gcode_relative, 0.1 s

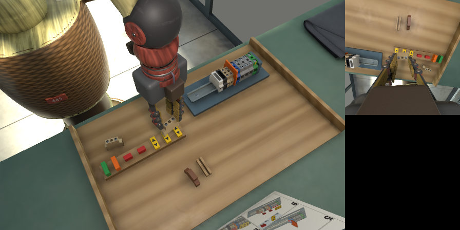R 456 292 141, 0 -1 -100, 39 -92 1, 33. Camera 738 235 644, -48 12 -87, 33 94 -5

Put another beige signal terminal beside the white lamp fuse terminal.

G91 G1 X-8.4 Y11.2 Z0.1 A0.1 B-0.1 C8.7 S22.8
